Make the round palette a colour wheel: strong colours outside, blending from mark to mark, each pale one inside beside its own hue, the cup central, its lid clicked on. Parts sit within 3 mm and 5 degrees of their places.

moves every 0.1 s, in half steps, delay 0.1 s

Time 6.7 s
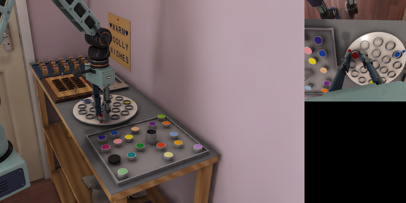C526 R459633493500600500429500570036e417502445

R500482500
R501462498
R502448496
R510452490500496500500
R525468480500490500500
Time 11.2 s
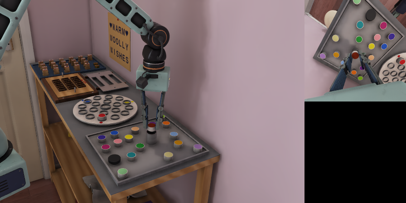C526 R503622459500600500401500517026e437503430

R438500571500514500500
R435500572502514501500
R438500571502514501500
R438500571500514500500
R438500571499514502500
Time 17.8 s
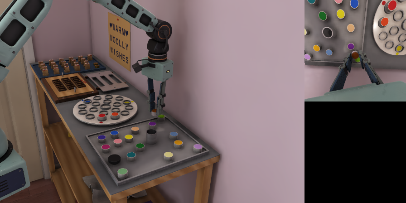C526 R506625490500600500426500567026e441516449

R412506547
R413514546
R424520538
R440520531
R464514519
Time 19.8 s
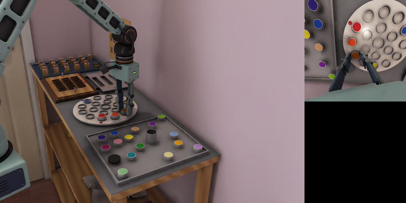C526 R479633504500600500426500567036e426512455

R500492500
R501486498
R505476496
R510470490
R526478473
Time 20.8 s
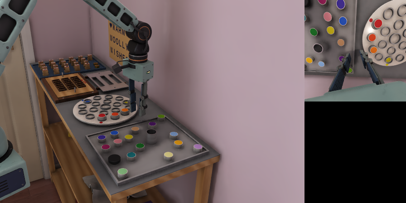C526 R494627488500600500426500567036e431509448

R571500425
R572500423
R572500423
R570502422
R568506426
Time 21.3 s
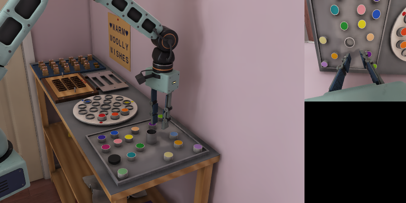C526 R513627467500600500426500567036e442511441

R562510434
R549514449
R530516466
R515512485
R505506496
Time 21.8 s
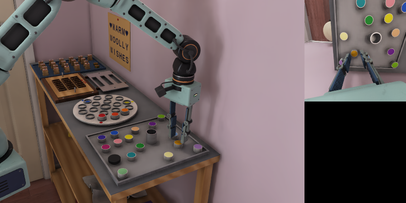C526 R526631453500600500426500567036e452516435

hold
hold
hold
R500512500
R499522497
R499522497
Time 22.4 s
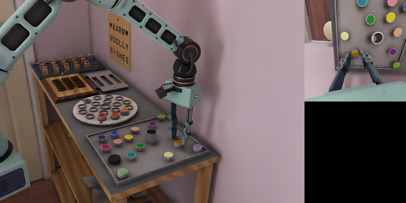C526 R526632453500600500426500567036e453517435

R500512500500500500480
R502506501501498498500
R502502501501496498500
R500500500500496500500
R498498499
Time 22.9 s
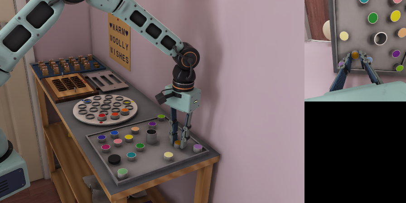C526 R527635452501600500425501566027e454518436

R500492500
R498480504
R491464511
R483452523e473480508
R469462544e468482517
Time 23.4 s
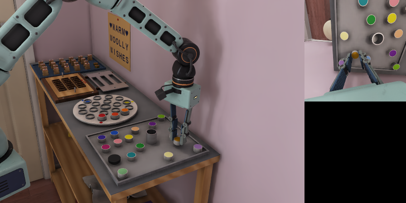C526 R526631453501600500424500565026e452516435

R458480564e467486523
R447492576e467490527
R442498580e468492528
R442500584e469496531
R443500583e469500531
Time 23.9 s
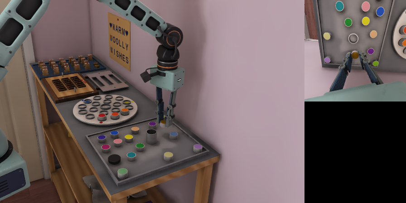C526 R514625471501600500424501566026e442512441

R443500583e472502530
R443500583e472502530
R443502583
R443502583
R443506583
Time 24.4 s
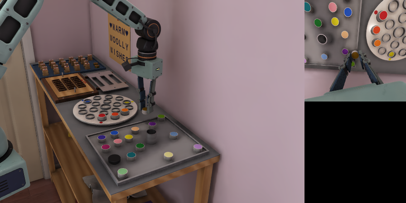C526 R498625493501600500425501566026e434512450

R445514579502500501500
R453520568
R460520556
R475514537
R489508517
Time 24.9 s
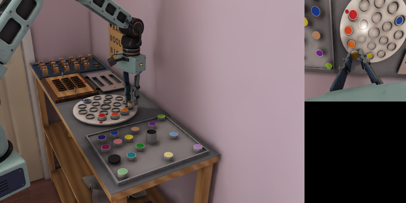C526 R484629514500600500425500566026e429517459

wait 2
R500500500
hold
R500502500
R503506499
R503510499
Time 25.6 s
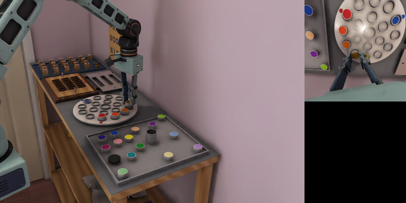C526 R482630516500600501424500566026e429518460

R500512500
R500512500
R500508500
R500504500500500500510
R500502500
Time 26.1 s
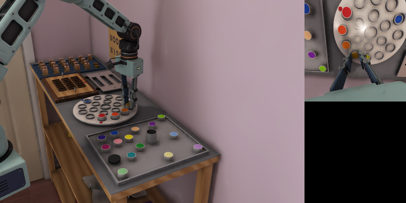C526 R483633516500600500424500566026e430519461

hold
hold
R500498500
R500492500
R500484500
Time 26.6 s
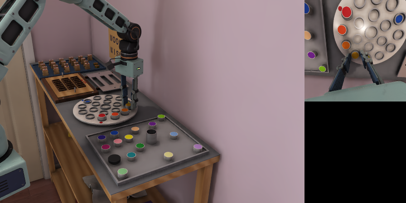C526 R483633516500600500424500566036e430519461

R500476496
R501472487
R501478464
R503490440
R505498421
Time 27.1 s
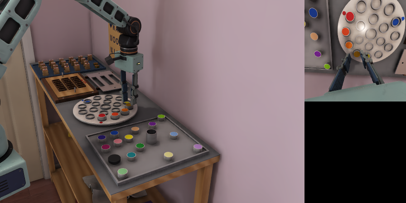C526 R483627512500600501425500566036e428515457

R506500407
R506500398
R504500397
R505500400
R505502400
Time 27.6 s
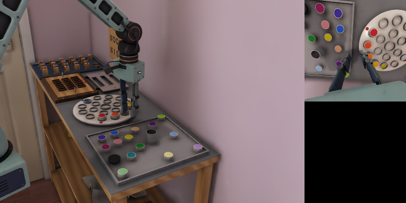C526 R484627487500600501424499566036e427505444

R505504404
R504510413
R503514433
R503514458
R502510480
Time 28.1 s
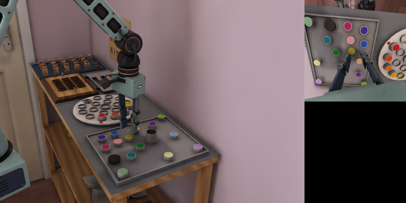C526 R485629462500600501424499566036e427500433

R501506494
hold
R500502500
hold
hold
R500512500
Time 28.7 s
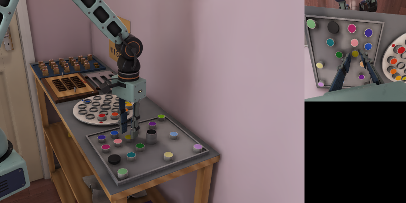C526 R486631460500600500424500566036e428500433

R500522500e506510517
R500520500e505508516
R499512502500500500480e505506507
R500506500500498500500
R501502498500494500500
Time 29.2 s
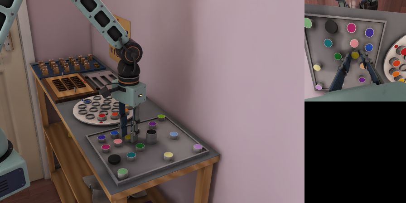C526 R485635460500600500425500566036e429502435

hold
R500500500
R499492502
R500482504
R498462515
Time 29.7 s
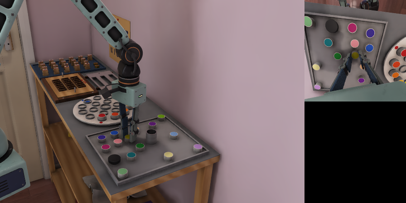C526 R486635460500600500423500564026e429502435

R497446530
R495448554
R493462574
R492480589498498499500
R492494594
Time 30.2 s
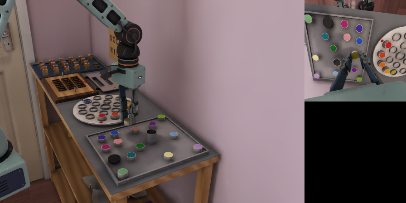C526 R484623471500600500423500564026e424500435

R492502596
R492502594502498501500
R493500592
R492500594
R492502594
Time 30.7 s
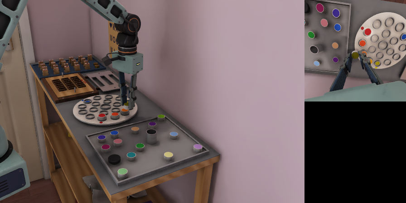C526 R482622497500600499422500562026e426507448

R492504594
R493512587
R491522582503498499500
R493530562
R496532541
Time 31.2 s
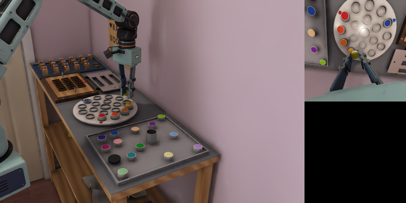C526 R480625522500600499421500562026e428519461

R500524521
R502514505
R500504500500500500500
hold
hold
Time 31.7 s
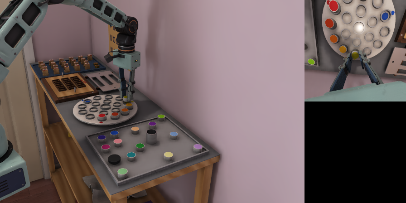C526 R479630528500600500421500562026e429524466

R501500498
hold
hold
R500504500
R500510500
R500512500
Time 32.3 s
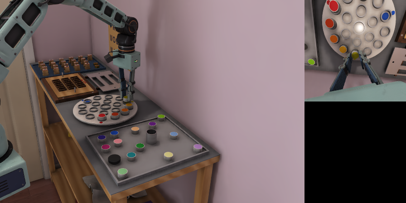C526 R479631527500600500421500562026e429524466

R500510500
R500508500
R500506500500500500510
hold
hold
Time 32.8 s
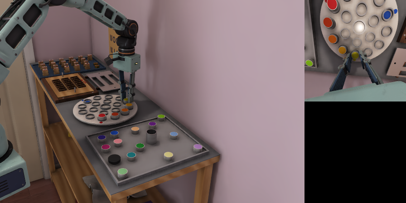C526 R479633528500600500421500562033e429525466

hold
hold
R500492500
R501480498
R505464496
R512456491500504500500
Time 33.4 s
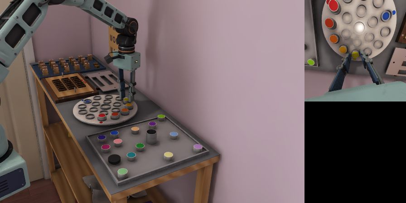C526 R480630527500600500421500562036e429524466

R527468476500508500500
R543486460500512500500
R560496444500518500500e520494484
R572498437500522500500e526498482
R580500430500522500500e534502480
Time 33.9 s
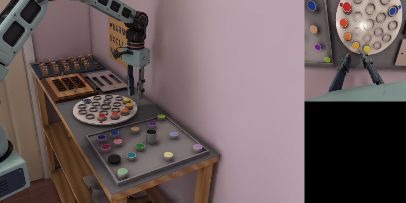C526 R491624517500600500429500570036e432520461

R578504429500522500500
R573510433500522500500
R567518441500520500500
R553526454500514500500
R534528471498508499500
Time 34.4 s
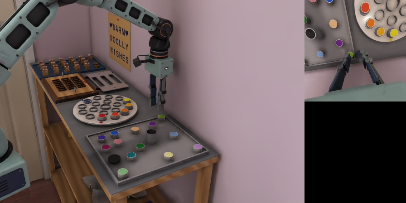C526 R511627499500600500444500583036e442522456

R517520486498504499500
R506512494
hold
hold
hold
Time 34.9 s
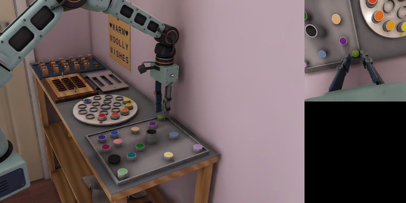C526 R514631496500600500447500585036e445525456

hold
R500512500
R499522502
R499522502
R500512500501500498480
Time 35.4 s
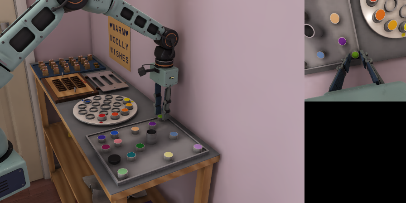C526 R514634496500600500447500585036e446526456

R500506500501498498500
R500502500500496500500
R502500501
R500498500
R500492500
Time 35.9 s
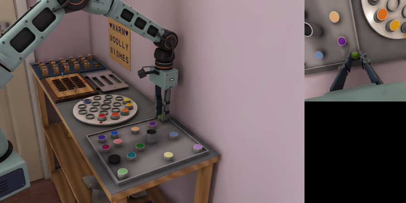C526 R514635496500600500445500584026e446526456

R498482504
R490462510500498500500
R478444520
R464448533500496500500
R449462547500494500500
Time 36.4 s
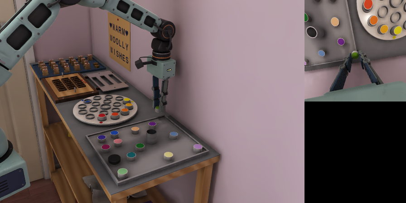C526 R511626500501600500444500583026e443523455

R440482556499494502500
R435494560500494500500
R435500560500494500500
R435500560500494500500
R435502560502492501500
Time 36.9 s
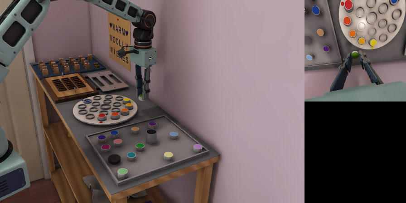C526 R494622515500600500439500580026e434520459

R435504560502492501500
R436512558500494500500
R439522557500494500500e470520534
R447530551
R457532540500496500500
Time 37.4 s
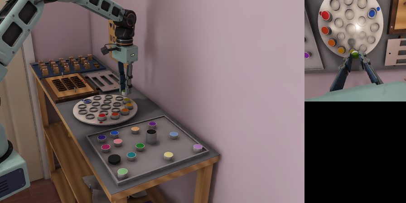C526 R476626532500600500434500575026e426523466

R473524524
R487514511
R495504504
hold
R500500500
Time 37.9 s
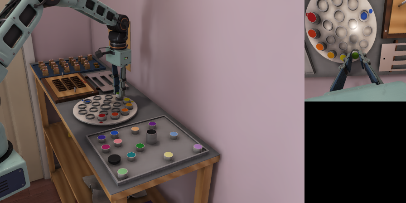C526 R471630536500600500433500575026e423526470

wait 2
R500504500
R500510500
R500514500
R500512500
R498508499
